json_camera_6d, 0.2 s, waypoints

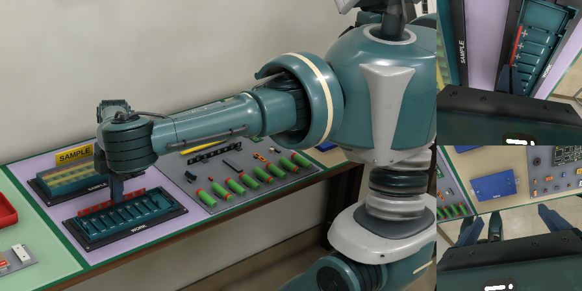R 400 -240 1778, -5 86 52, 80 -28 54, 110. L -229 113 1529, -5 86 51, 60 44 -67, 3. Base. Camera 934, 5 -86 -52
{"right": {"position": [0.400, -0.240, 1.778], "rotation": [-0.602, -0.437, 0.668, 0.797, -0.278, 0.536], "gripper": 0.110}, "left": {"position": [-0.229, 0.113, 1.529], "rotation": [0.799, -0.274, 0.535, 0.599, 0.439, -0.670], "gripper": 0.003}, "base": [0.000, 0.000, 0.000]}

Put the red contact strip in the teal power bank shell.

{"right": {"position": [0.400, -0.240, 1.778], "rotation": [-0.602, -0.437, 0.668, 0.797, -0.278, 0.536], "gripper": 0.110}, "left": {"position": [-0.230, 0.121, 1.533], "rotation": [0.799, -0.274, 0.535, 0.599, 0.439, -0.670], "gripper": 0.000}, "base": [0.000, 0.000, 0.000]}
